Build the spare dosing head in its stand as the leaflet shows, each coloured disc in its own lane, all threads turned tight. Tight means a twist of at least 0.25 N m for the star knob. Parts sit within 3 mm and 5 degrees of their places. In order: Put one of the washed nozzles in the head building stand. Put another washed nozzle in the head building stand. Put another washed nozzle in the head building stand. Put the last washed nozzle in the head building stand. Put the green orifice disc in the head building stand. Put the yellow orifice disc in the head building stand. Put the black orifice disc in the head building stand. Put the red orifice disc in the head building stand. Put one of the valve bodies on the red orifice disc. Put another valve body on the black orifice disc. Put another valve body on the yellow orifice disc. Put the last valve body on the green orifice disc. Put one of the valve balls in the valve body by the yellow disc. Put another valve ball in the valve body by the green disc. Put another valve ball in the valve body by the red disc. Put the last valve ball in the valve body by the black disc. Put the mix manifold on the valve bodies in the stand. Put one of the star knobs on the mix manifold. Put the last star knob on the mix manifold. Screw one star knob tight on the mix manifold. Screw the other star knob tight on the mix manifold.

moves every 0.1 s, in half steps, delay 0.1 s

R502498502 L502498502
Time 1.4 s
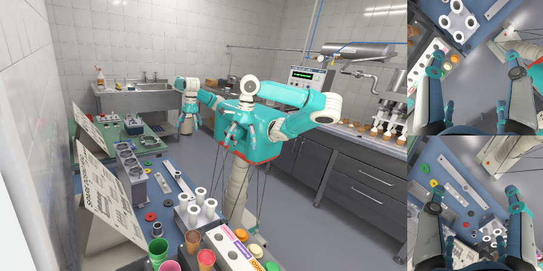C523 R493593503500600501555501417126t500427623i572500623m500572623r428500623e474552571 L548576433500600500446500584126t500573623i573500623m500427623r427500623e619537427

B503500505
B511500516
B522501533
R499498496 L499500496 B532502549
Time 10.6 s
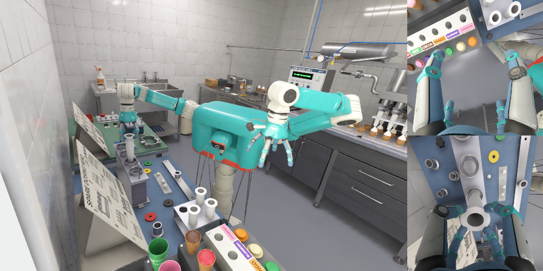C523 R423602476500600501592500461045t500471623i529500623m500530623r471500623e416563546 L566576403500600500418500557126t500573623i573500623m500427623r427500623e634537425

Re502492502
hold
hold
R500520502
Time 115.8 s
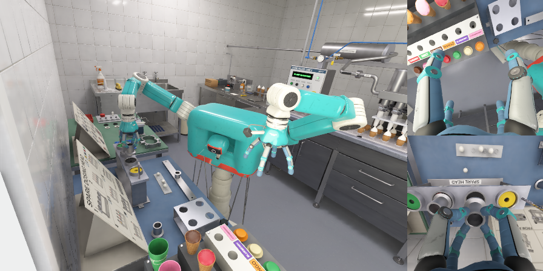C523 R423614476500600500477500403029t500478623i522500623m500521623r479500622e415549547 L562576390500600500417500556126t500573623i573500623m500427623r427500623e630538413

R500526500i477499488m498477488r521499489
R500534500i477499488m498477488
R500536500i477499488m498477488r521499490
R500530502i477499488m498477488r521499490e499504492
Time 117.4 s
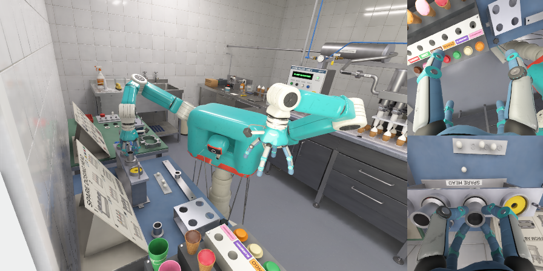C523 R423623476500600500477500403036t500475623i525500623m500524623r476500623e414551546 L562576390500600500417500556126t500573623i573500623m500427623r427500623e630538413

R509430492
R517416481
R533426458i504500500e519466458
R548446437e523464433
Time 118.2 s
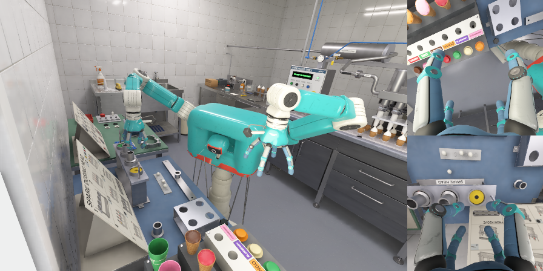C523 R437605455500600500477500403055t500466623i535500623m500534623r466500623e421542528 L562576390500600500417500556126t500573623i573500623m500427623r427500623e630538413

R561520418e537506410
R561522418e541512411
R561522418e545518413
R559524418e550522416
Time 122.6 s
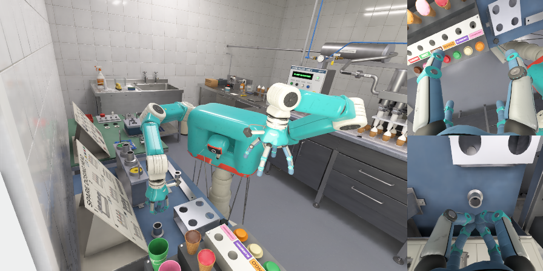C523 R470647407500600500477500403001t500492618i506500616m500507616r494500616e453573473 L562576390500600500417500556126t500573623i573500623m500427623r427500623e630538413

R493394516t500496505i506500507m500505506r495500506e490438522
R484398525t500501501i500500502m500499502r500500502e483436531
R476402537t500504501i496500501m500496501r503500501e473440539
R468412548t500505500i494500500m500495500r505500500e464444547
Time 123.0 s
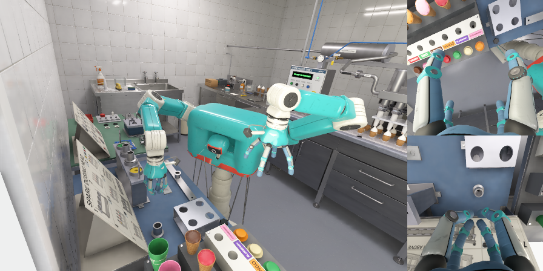C523 R467623412500600500477500403009t500489623i512500623m500511623r489500623e448556481 L562576390500600500417500556126t500573623i573500623m500427623r427500623e630538413

R459418556t500505500i495500500m500494500r505500500e459444556
R457428565t500505500i494500500m500494500r505500500e454452563
R451436570t500505500i494500500m500494500r505500500e453460569
R446444573t500502499i496500498m500496498r503500498e453466576
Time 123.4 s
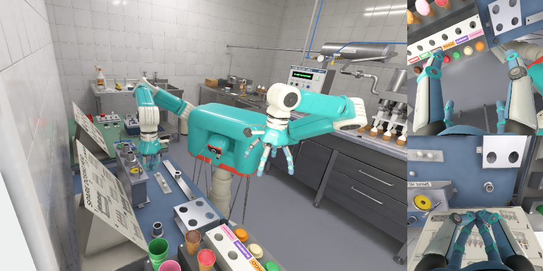C523 R459609423500600500477500403002t500492624i509500624m500508625r492500624e441547491 L562576390500600500417500556126t500573623i573500623m500427623r427500623e630538413

R445450577t500506497i491500495m500491495r509500496e453472579
R443458581t500507497i491500495m500490495e456478581
R443468581m500491496e458486583
R443488579t500506497e459496580
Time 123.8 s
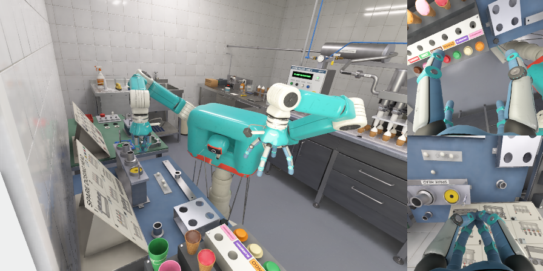C523 R447599440500600500477500403000t500494624i508500624m500507624r493500624e431541508 L562576390500600500417500556126t500573623i573500623m500427623r427500623e630538413

R446508575e461506576
R458540558e467516557
R472562537
R487560519t500505497i492500496
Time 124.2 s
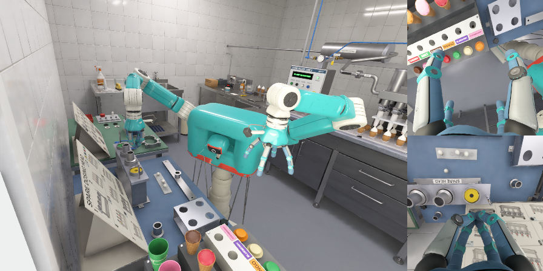C523 R436604454500600500477500403000t500494624i508500624m500506625r493500624e422542524 L562576391500600500417500556126t500573623i573500623m500427623r427500623e630538413

R497546507
R500526502
R502512500
Rm500492496r507500496
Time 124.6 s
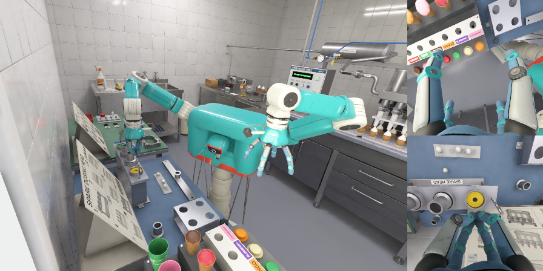C523 R435613456500600500477500403000t500494624i508500624m500506625r493500624e420546525 L562576390500600500417500556126t500573623i573500623m500427623r427500623e630538413

R500500502
hold
R500498502t500505497
hold
Ri493500496
R502494500t500504497m500493495r506500496
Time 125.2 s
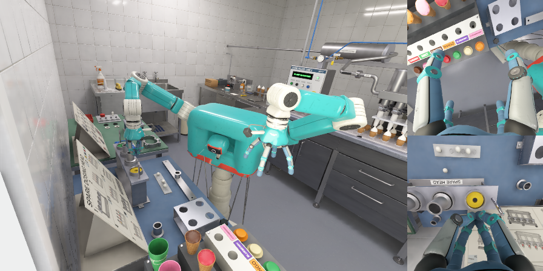C523 R435614456500600500477500403000t500493624i508500624m500506625r493500624e419546525 L562576390500600500417500556126t500573623i573500623m500427623r427500623e630538413

R507476495t500496499i502500498m500502498r498500498
R515460483t500483500i517500500m500518500r483500500
R533466458t500476500i527500500m500528500r473500500
R551484434t500476500i526500500m500526500r474500500e534490431
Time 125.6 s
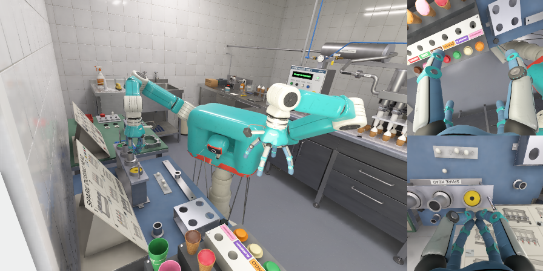C523 R439608451500600500477500403024t500480624i518500624m500518624r482500623e422544521 L562576391500600500417500556126t500573623i573500623m500427623r427500623e630538413

R563508420i517500500r483500500e541500413
R564526417e545512409
R563538420e545522413
R561544420e550530414
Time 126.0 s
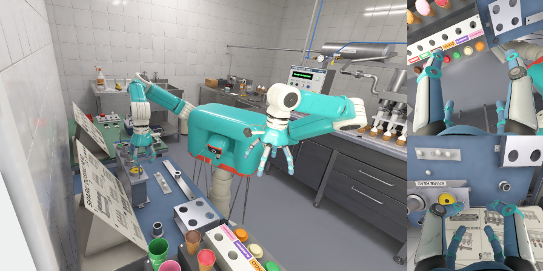C523 R452613433500600500477500403056t500465623i535500624m500535623r465500623e432546501 L562576390500600500417500556126t500573623i573500623m500427623r427500623e630538413

R559552422i500500499r500500499e550540418
R556560427r501500500e551546424
R552570436m500499500e549554432
R545578443e548560439
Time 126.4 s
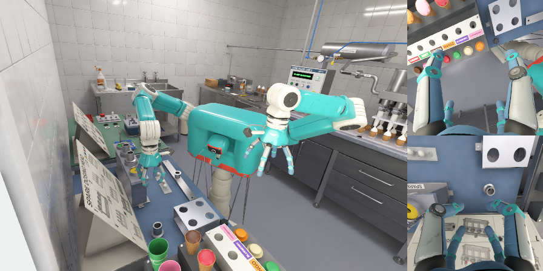C523 R464627417500600501477500403057t500465623i535500623m500535623r465500623e443556484 L562576390500600500417500556126t500573623i573500623m500427623r427500623e630538413

R536588451e543566448
R528596463e537568457
R518600476r499500500
R510594486
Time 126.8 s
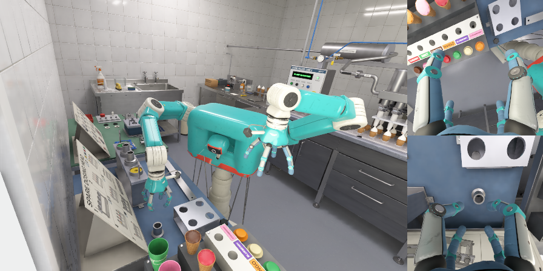C523 R470648408500600500477500403056t500465623i535500623m500534623r466500623e451571474 L562576390500600500417500556126t500573623i573500623m500427623r427500623e630538413

R505576495
R502554500
R500528502
R500510502
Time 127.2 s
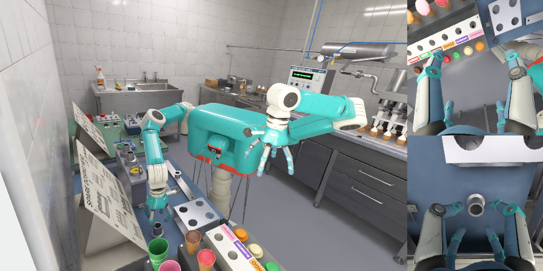C523 R471661407500600500477500403056t500465623i535500623m500534623r465500623e453580472 L562576390500600500417500556126t500573623i573500623m500427623r427500623e630538413

R500502502
R500500502
hold
hold
R500516500t500505500i496500501m500495500r505500500
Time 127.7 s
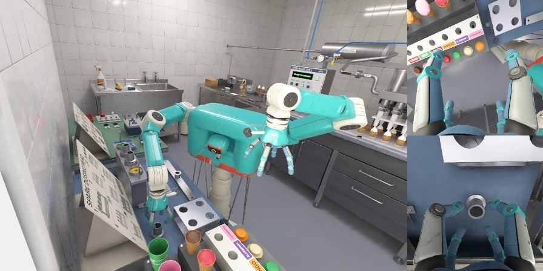C523 R471662407500600500477500403056t500465623i535500623m500534623r465500623e453581472 L562576390500600500417500556126t500573623i573500623m500427623r427500623e630538413

R499536496
R500542498i496500500m500495500r505500500e513528494
R502534500t500505500i495500500m500495500r505500500
R502518502t500505500i494500500m500495500r505500500
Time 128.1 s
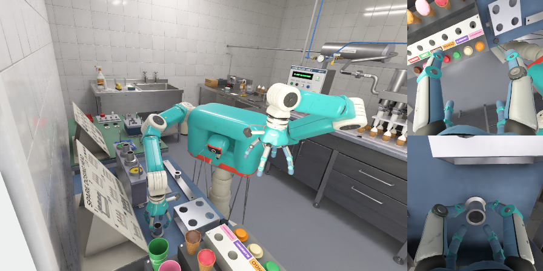C523 R471669407500600500477500403047t500470623i532500623m500530623r469500623e454585471 L562576390500600500417500556126t500573623i573500623m500427623r427500623e630538413

Rm500495500r505500500
Rt500505500i495500500m500494500r505500500
Rt500505500i494500500m500494500r505500500
Ri494500500m500497500r505500500
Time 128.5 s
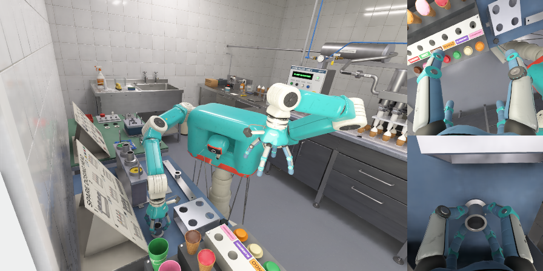C523 R471671407500600500477500403036t500476623i525500623m500525624r475500623e455587471 L562576390500600500417500556126t500573623i573500623m500427623r427500623e630538413

Rt500505500i494500500m500500499r505500500
Rt500501500i497500499m500496499r502500499
Rt500507497i488500495m500486495r511500495
R500494500t500513493i479500489m500477489r520500490
R500474500t500517491i474500486m500472486r525500487
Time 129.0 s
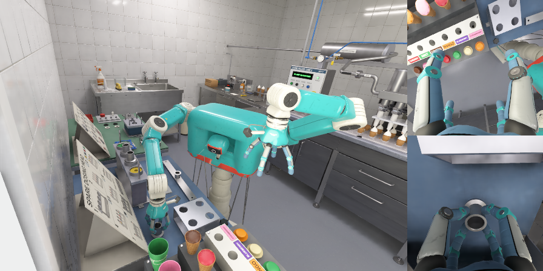C523 R471671407500600500477500403032t500478623i523500624m500523624r478500623e455587471 L562576390500600500417500556126t500573623i573500623m500427623r427500623e630538413

R500448502
R500420502r523500488
R502402502
R502392502m500474486e494434511
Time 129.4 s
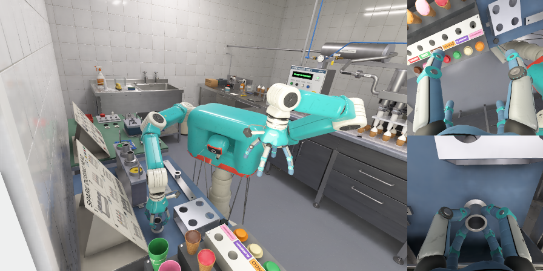C523 R471659407500600500477500403030t500480622i522500623m500523623r479500623e452578472 L562576390500600500417500556126t500573623i573500623m500427623r427500623e630538413

R501390504e496434513
R497390509e493434519
R493392516e488440522
R482396526e479438532
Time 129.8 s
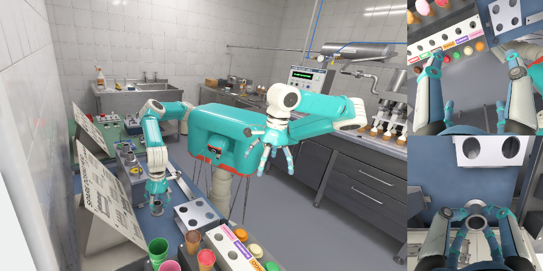C523 R470639407500600500477500403030t500480622i522500623m500523623r479500623e451567475 L562576390500600500417500556126t500573623i573500623m500427623r427500623e630538413

R476402537e471440540
R468410548e464442549
R462416558e457446556
R455426565e453452565
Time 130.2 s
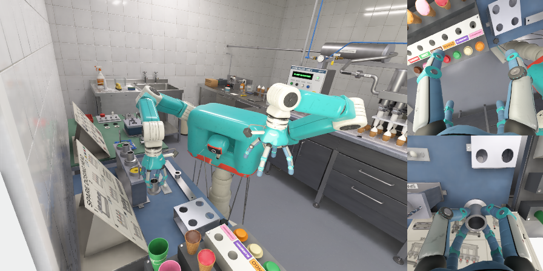C523 R465618414500600500477500403030t500480622i522500623m500523623r479500623e445553484 L562576390500600500417500556126t500573623i573500623m500427623r427500623e630538413

R451432570e453456569
R448442574e454464575
R445448577e455470579
R443458581i475501486m501473486r522501488e454480581
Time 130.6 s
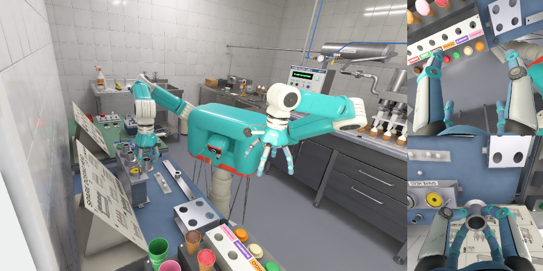C523 R453603431500600500477500403030t500480622i522500623m500523623r479500623e433542503 L562576390500600500417500556126t500573623i573500623m500427623r427500623e630538413

R441464582t500515493i475501486m501473486r522501488e456486585
R443484579i475501486m501473486r522501488e460496582
R447506577i475501486m501474486r522502488e463506576
R460536558i475502486m501473486r522502488e467516557
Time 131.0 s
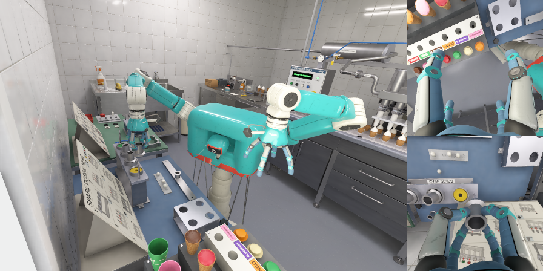C523 R440599449500600500477500403030t500480622i522500623m500523623r479500623e424541522 L562576390500600500417500556126t500573623i573500623m500427623r427500623e630538413

R472560537i475502486m501473486r522502488e473522531
R487560517i475502487m501473486r522502488e483520509
R497546507i475502486m501474486r522502488
R502524502i475502486m501474486r522502488
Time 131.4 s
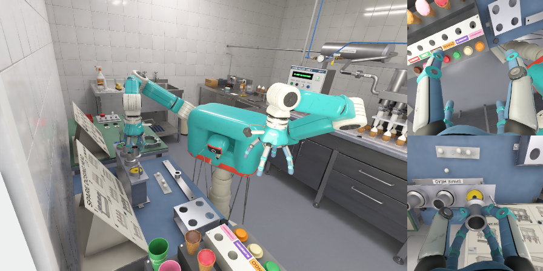C523 R435611456500600500477500403030t500480622i522500623m500523623r479500623e420545525 L562576390500600500417500556126t500573623i573500623m500427623r427500623e630538413

R502506502i475502486m501473486r522502488
R500500502i475502486m501473486r522502488
Ri475502486m501473486r522502488
R502498500i475502486m501474486r522502488
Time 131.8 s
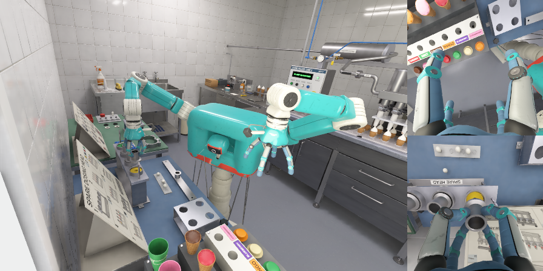C523 R435614456500600500477500403030t500480622i522500623m500523623r479500623e419546525 L562576390500600500417500556126t500573623i573500623m500427623r427500623e630538413

Ri475502486m501474486r522502488
Ri475502486m501473486r522502488
R500494502i475502486m501473486r522502488
R500498502i475502486m501473486r522502488
R501510504i475503486m501474486r522503488
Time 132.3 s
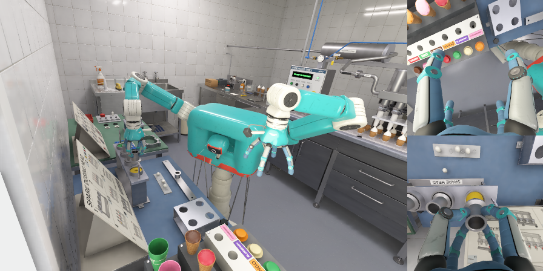C523 R435614456500600500477500403030t500480622i522500623m500523623r479500623e419546525 L562576390500600500417500556126t500573623i573500623m500427623r427500623e630538413

R503528506i475503486m501474486r522503488
R503540504i475503486m501473486r522503488
R503544504i475503486m502473486r522503488
R500536502i475503486m502473486r522503488
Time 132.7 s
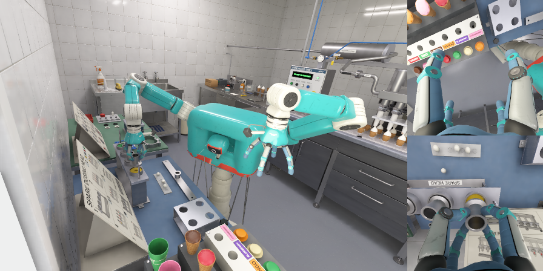C523 R435620456500600500477500403030t500480622i522500623m500523623r479500623e418548524 L562576390500600500417500556126t500573623i573500623m500427623r427500623e630538413

R500524502i475503486m502474486r522503488
R500510502i475503486m502474486r522503488
Ri475503486m502474486r522503488
R503498504i475503486m502473486r522503488
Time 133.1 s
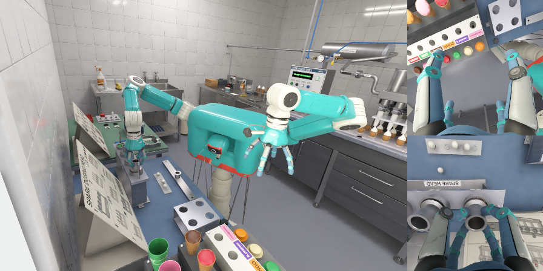C523 R435626456500600500477500403030t500480622i522500623m500523623r479500623e417551523 L562576390500600500417500556126t500573623i573500623m500427623r427500623e630538413

Ri475503486m502473486r522503488
R502496502t500511495i481502491m501479491r517502492
Rt500504499i493501498m501493498r506501498
R500494502t500499500i501500500m500501500r499500500
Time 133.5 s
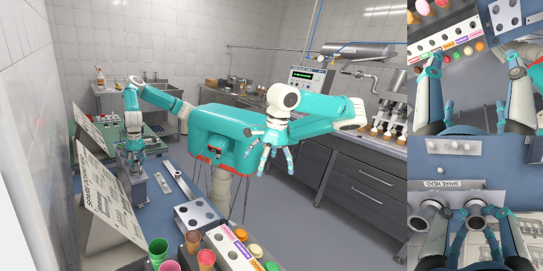C523 R435627456500600500477500403030t500480623i522500623m500523624r479500623e417551523 L562576390500600500417500556126t500573623i573500623m500427623r427500623e630538413

Rt500498500i502500500m500502500r498500500
R500490502t500497499i503500499m500503499r497500499
R502474502t500496499i504500499m500503499r496500499e507484505
R499456504t500489500i510500500m500510499r489500500
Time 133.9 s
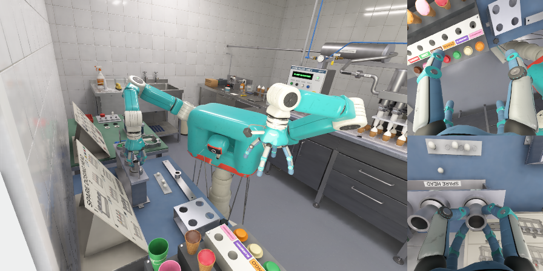C523 R435626456500600500477500403035t500477623i525500623m500526624r477500623e417551523 L562576390500600500417500556126t500573623i573500623m500427623r427500623e630538413

R483442509t500490501m500509500
R464442515t500492501m500507500
R435464524
R414490532m500501500
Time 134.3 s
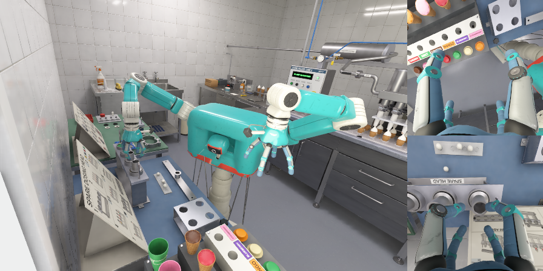C523 R430614458500600500477500403055t500467623i534500623m500535623r467500623e417548530 L562576390500600500417500556126t500573623i573500623m500427623r427500623e630538413

R405512535e483520542
R405524535e486520535
R407530535e485524529
R407534535e486526523
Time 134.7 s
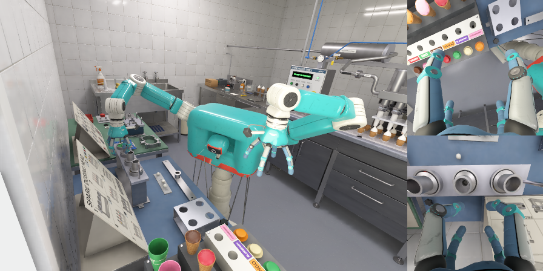C523 R409618466500600500477500403056t500466623i534500623m500535623r466500623e414553538 L562576390500600500417500556126t500573623i573500623m500427623r427500623e630538413

R406534533e487528519
R408534533e490524512
R408536533
R410542532
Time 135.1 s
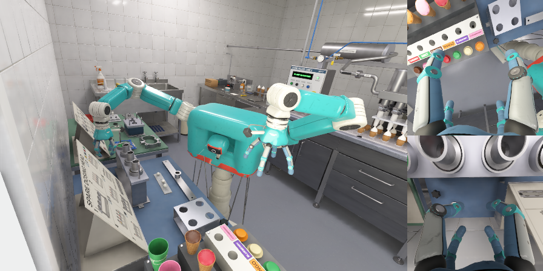C523 R391625472500600500477500403056t500466623i535500623m500535623r466500623e412557540 L562576390500600500417500556126t500573623i573500623m500427623r427500623e630538413

R414550532
R420556529
R429566525
R439576521
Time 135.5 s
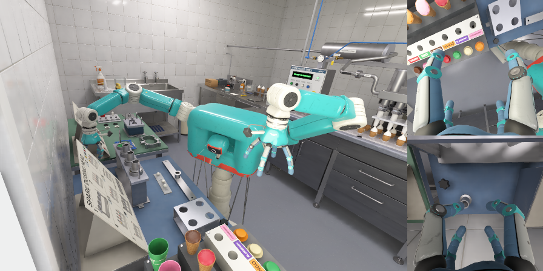C523 R371638480501600500477501403056t500466623i535500623m500535623r466500623e408567538 L562576390500600500417500556126t500573623i573500623m500427623r427500623e630538413

R456584516e493546475
R472582511e496544478
R487566506e496536480
R496550503
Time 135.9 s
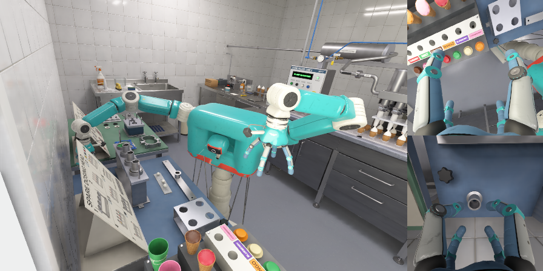C523 R362656483501600501477501403056t500466623i535500623m500535623r466500623e407577533 L562576390500600500417500556126t500573623i573500623m500427623r427500623e630538413

R500526500
R502510500
hold
R502500502
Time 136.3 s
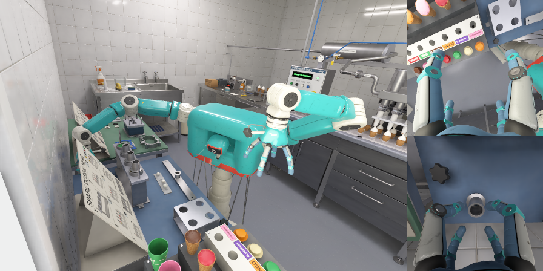C523 R362662483500600500477500403056t500466623i535500623m500535623r466500623e407579532 L562576390500600500417500556126t500573623i573500623m500427623r427500623e630538413

hold
hold
hold
R502516500t500505500i495500500m500495500r504500500
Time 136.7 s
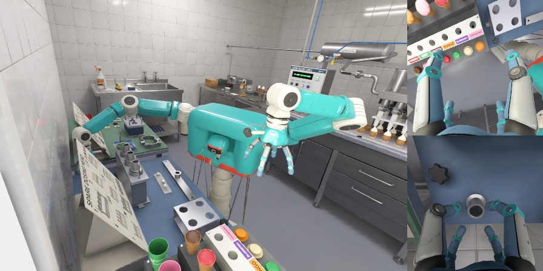C523 R362662483500600500477500403056t500466623i535500623m500535623r466500623e407580532 L562576390500600500417500556126t500573623i573500623m500427623r427500623e630538413

R502534500
R502538500t500505500i495500500m500495500r504500500
R500532502t500505500i494500500m500495500r504500500
R502516502t500505500i494500500m500495500r504500500
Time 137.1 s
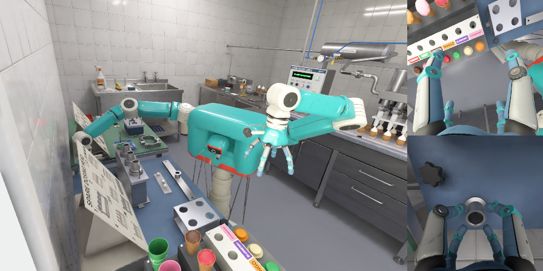C523 R362669483500600500477501403046t500471623i530500623m500530623r469500623e407583530 L562576390500600500417500556126t500573623i573500623m500427623r427500623e630538413

R502504500t500505500i494500500m500495500r504500500
Rt500505500i494500500m500495500r504500500
Rt500505500i494500500m500495500r504500500
R500496502t500505500i494500500m500495500r504500500
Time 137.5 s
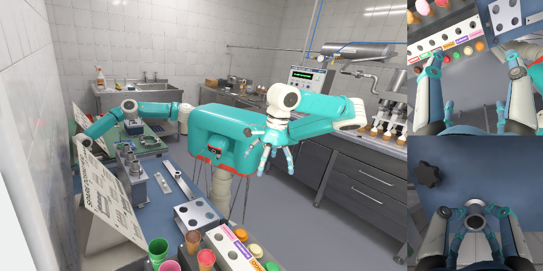C523 R362671483500600500477500403035t500477623i524500624m500525623r474500623e407585530 L562576390500600500417500556126t500573623i573500623m500427623r427500623e630538413

Rt500500499i499500500m500495500r504500501
Rt500499499i500500499m500499499r504500500
Rt500502499i497500499m500498499r501500500
R500494502t500510497i487500495m500489496r509500496
R500476502t500515495i479500491m500482492r516500493
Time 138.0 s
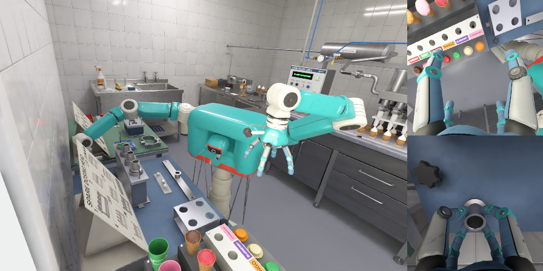C523 R362671483500600500477500403033t500477623i523500624m500523623r477500624e407585530 L562576390500600500417500556126t500573623i573500623m500427623r427500623e630538413

R500454502t500514494i479500490m500481491r517500491
R502432500t500515493i478500489m500479489r519500490
R502420502t500516492i476500487m500477488r521500489
R502428502t500518491i474500486m500475487r523500488e502462512
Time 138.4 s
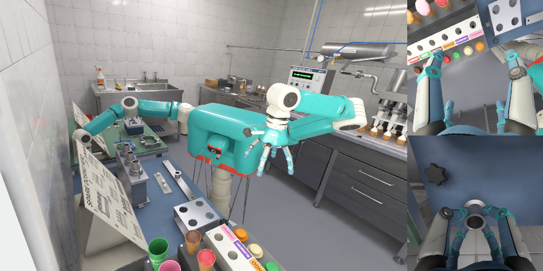C523 R362661483500600500477500403029t500479623i521500623m500522623r478500622e407578533 L562576390500600500417500556126t500573623i573500623m500427623r427500623e630538413

R500448502e503472506
R500472500e503488504
R500488502e501498504
Re500498498
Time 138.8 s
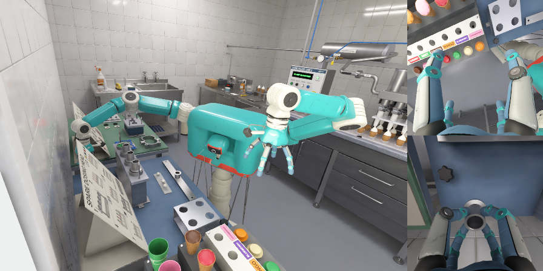C523 R362652483500600500477500403029t500479623i521500623m500522623r478500622e407574534 L562576390500600500417500556126t500573623i573500623m500427623r427500623e630538413

hold
hold
hold
hold
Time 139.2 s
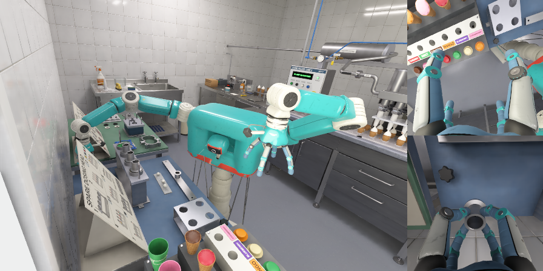C523 R362652483500600500477501403029t500479623i521500623m500522623r478500622e407574534 L562576390500600500417500556126t500573623i573500623m500427623r427500623e630538413

R502492502 L502494502
R502482502e496504513 L502484502e502506487
R502468502e495502519 L503470504e500502480
R500458502e497492517 L503460504e501490482
R500450502e498484513 L503452504e497482484
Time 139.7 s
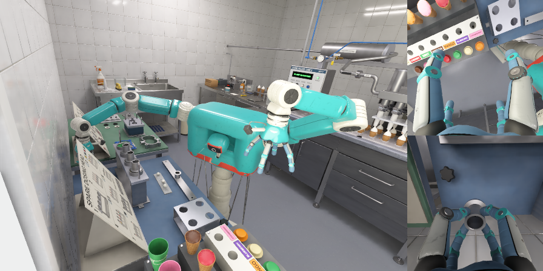C523 R362649483500600500477500403029t500479623i520500623m500522623r478500622e407574536 L562573390500600500417500556126t500573623i573500623m500427623r427500623e630538411

R500444502e498478511 L502446502e495480485
R502448502e499476508 L500450500e496476487
R502452500e499474506 L500454500e496472491
R502454502e501474504 L502456502e497472492
